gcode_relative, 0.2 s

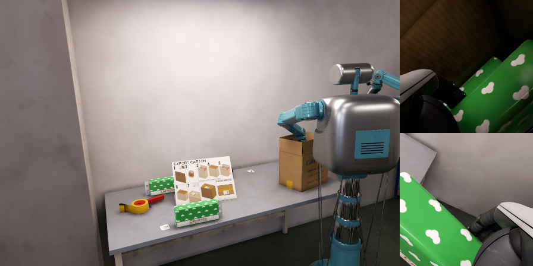R 391 -352 1332, -34 0 -94, 94 -2 -34, 54, tips 16 12 124, 21 81 125, 4 82 125. L 440 104 935, 23 15 -96, 82 50 27, 54, tips 16 -12 124, 21 -80 126, 4 -81 125. Base. Camera -1483 895 1607, 98 -1 -21, -2 -100 -5

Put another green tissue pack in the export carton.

T1 G91 G1 X0.0 Y0.0 Z0.0 A0.0 B0.0 C0.0 S39.1
T2 G91 G1 X-0.5 Y-0.5 Z-20.7 A0.0 B0.0 C0.0 S38.9
